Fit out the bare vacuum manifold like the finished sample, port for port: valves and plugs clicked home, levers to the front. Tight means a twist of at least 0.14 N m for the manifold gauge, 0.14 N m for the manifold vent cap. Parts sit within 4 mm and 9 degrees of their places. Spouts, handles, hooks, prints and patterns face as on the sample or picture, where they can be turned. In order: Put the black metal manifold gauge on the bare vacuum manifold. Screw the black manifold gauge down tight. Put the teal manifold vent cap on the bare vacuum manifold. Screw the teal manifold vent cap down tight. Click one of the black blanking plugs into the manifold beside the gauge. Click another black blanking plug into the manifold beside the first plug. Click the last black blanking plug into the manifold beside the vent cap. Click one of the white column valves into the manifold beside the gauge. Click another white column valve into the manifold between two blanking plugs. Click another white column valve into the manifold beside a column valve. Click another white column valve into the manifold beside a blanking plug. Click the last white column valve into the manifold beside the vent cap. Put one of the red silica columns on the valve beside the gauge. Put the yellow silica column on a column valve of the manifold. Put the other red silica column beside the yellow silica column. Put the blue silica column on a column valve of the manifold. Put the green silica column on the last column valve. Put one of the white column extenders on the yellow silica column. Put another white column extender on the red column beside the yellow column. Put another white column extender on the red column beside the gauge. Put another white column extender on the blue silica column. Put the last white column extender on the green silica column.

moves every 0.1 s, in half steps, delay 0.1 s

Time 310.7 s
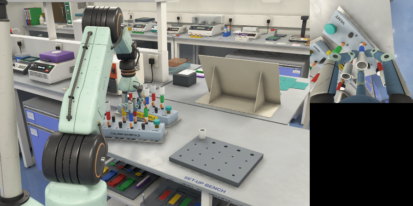C521 R471624547500600500400500495017t500485645i515509645m484507646e464526467

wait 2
Rt500512495i484491491m517491491
Rt500500499i499500500m501500500
Rt500498500i502501500m498501500
Rt500496500i503502500m497502500
Rm498501499
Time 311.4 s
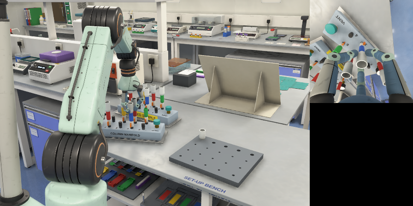C521 R472623547500600500400500495024t500481645i518510646m481509646e464526467

hold
Rt500498500i502501500m499502500
Rt500497500
R499494499t500497501i502501501m499502501
R499482499
R500466500
R500450500t500499500
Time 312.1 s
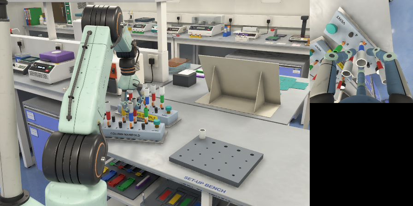C521 R471620546500600500400500495031t500476646i521512647m479511647e464525466

R504448499t500499500
R514462495
R534480494
R557496489500498500500
R577512485
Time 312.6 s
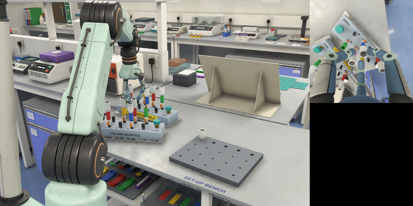C521 R477611545500600500400500495032t500475646i521512647m479512647e466522463

R595522480
R600528481500498500500
R602532479
R602532479
R600532481
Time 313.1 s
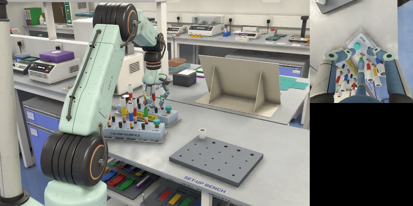C521 R503617540500600500400500493032t500475646i521512647m479512647e477526463

R600534481500498500500
R599536479
R602536479500498497500
R598538480
R588540481
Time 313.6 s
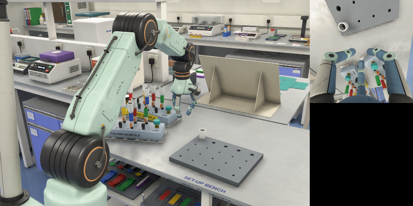C521 R530627534500600500400500492032t500475646i521512647m479512647e491534464

R575540485500498500500
R554536489
R532528493
R511516498
R503510500
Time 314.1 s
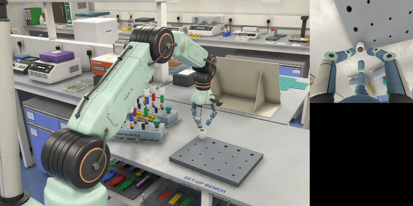C521 R545636531499600500400499491032t500475646i521512647m479512647e498541466

hold
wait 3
R500500500
hold
hold
R500512500
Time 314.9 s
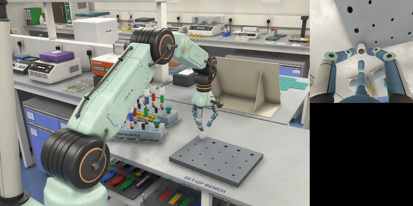C521 R546637531500600500400500491032t500475646i521512647m479512647e498541466

R500524500
R500530500
R500532500
R500536500
R500534500
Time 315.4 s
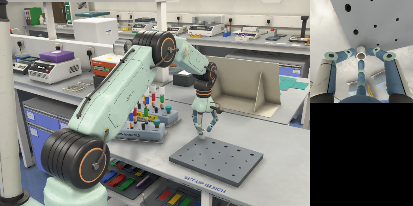C521 R546645531500600500400500491032t500475646i521512647m479512647e499545468

R500524500
R500516500
hold
R500502500
hold
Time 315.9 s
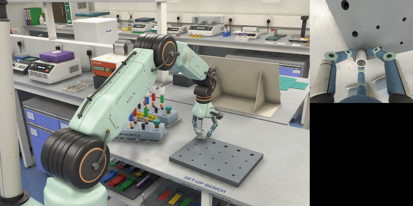C521 R546649531500600500400500491032t500475646i521512647m479512647e500547469

hold
Rt500504501i495497500m505498500
hold
Rt500505500i495497500m505497500
Rt500506500i495497500m505497500
Rt500506500i499499500m501499500
Rt500505498i493496497m507496497
